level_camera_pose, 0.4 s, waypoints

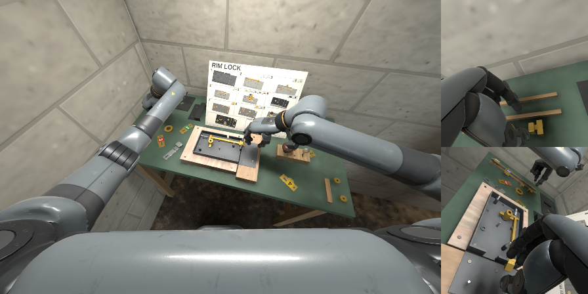R 133 467 326, -1 100 1, -87 -1 49, 24, tips 17 26 124, 25 67 125, 6 67 124, -13 40 67. L -321 526 571, 2 98 20, 99 -5 13, 13, tips 17 -26 124, 25 -67 125, 6 -44 75, -13 -40 67. Base. Camera 1452, 0 84 55, 100 0 0
R533617331499600501413499549024t500500500i500500500m500500500r500500500 L420631393502598520599495513013t500500500i500500500m500500500r500500500 B500500500

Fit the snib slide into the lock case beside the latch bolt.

R533617331499600501413499549025 L419645393502598519599496511013i501500500
